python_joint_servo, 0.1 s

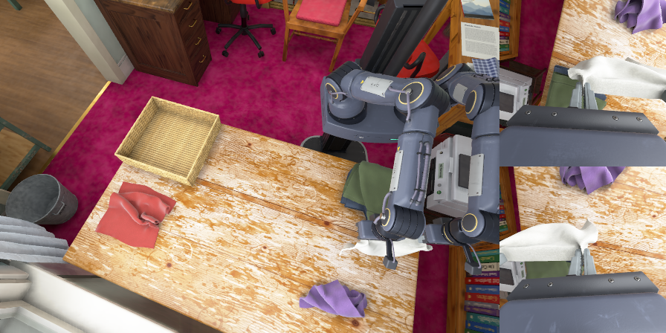R joints -34 64 -63 59 35 79 -14, 612 -155 1032, 0 2 -100, 2 -100 -2, 4. L joints -36 65 -39 50 18 78 11, 610 21 1028, 0 -3 -100, 1 -100 3, 4. Torso joints 566. Base. Camera 752 -482 1837, -41 -6 -91, -7 100 -4
right.servo_j([-0.595, 1.110, -1.096, 1.021, 0.608, 1.373, -0.239])
right.gripper.move(0.004)
left.servo_j([-0.623, 1.128, -0.685, 0.870, 0.307, 1.356, 0.191])
left.gripper.move(0.004)
torso.move(0.566)
base.move(0.000, 0.000, 0.000)

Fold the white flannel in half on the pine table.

right.servo_j([-0.602, 1.080, -1.103, 0.994, 0.588, 1.421, -0.223])
right.gripper.move(0.000)
left.servo_j([-0.630, 1.105, -0.687, 0.840, 0.298, 1.408, 0.205])
left.gripper.move(0.000)
